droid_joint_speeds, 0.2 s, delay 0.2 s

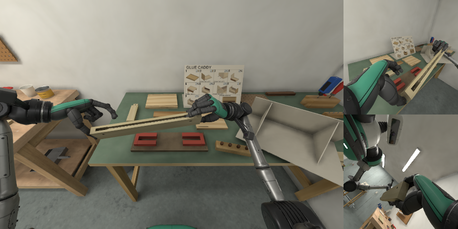R joints 22 15 -6 94 128 -93 -81, 387 -55 293, -13 94 -31, -31 25 92, 20, tips 15 28 123, 23 72 124, 6 53 118, -10 43 56, -22 42 51. L joints 10 24 25 124 83 -97 11, 381 219 274, -14 -68 -72, -92 36 -17, 68, tips 2 -2 123, 24 -85 125, 7 -84 125, -10 -40 65, -21 -40 59. Torso joints 343. Base. Head 0 39. Camera 103 0 559, 75 0 -66, 0 -100 0

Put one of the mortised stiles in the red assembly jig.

[0.00, 0.00, 0.00, 0.00, 0.00, 0.00, 0.00, 0.94, 0.000, 0.000, 0.000, 0.000, 0.000, 0.000, 0.000, 0.000, 0.000, 0.000, 0.000, 0.000, 0.000, 0.000, 0.000, -0.13, -0.01, 0.18, 0.01, 0.09, -0.06, -0.08, 0.40, 0.003, -0.005, 0.000, 0.000, 0.000, 0.000, 0.000, 0.000, 0.000, 0.000, 0.000, 0.000, -0.001, 0.005, -0.001, 0.000, 0.000, 0.000, 0.00, 0.00, 0.00]
